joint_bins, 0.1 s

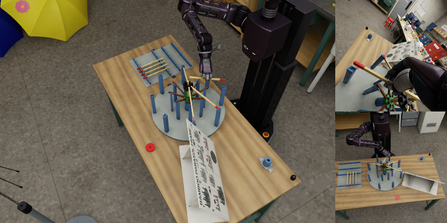R joints 110 40 -107 126 82 -44 30, 406 3 246, -1 0 -100, 47 88 0, 3, tips 12 30 104, 20 46 105, 5 46 106, -8 34 51, -18 34 46. Torso joints 661. Base. Camera 1045 763 1310, -26 -52 -81, -85 52 -6

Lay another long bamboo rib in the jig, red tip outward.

125 126 127 128 121 128 132 0 128 128 128 128 128 128 128 128 128 128 128 128 128 128 128 128 128 128 128
